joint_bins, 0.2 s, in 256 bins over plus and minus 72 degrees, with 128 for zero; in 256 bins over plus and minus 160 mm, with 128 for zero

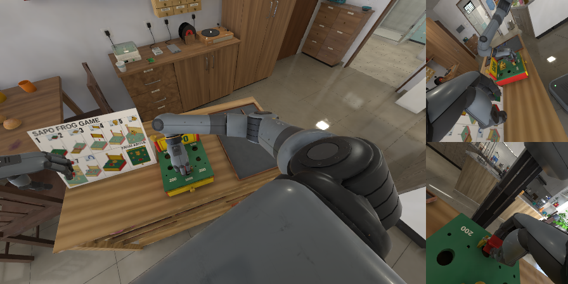R joints 44 35 -57 86 97 -101 -112, 431 -102 971, -12 6 -99, -96 26 13, 9, tips 16 33 122, 25 60 124, 6 58 124, -13 42 57. L joints 31 75 -27 110 109 -71 -48, 515 256 1157, -2 0 -100, -17 98 0, 35, tips 17 -21 123, 26 -72 125, 6 -73 124, -15 -73 121. Torso joints 852. Base. Head -33 54. Camera 111 -40 1597, 49 -32 -81, -55 -84 0

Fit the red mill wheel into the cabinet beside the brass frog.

128 127 127 127 127 128 127 0 128 128 129 128 128 128 128 128 128 128 128 128 128 128 128 128 128 128 128 93 128 128 128 128 128 128 128 128 128 128 128 128 128 128 128 128 128 128
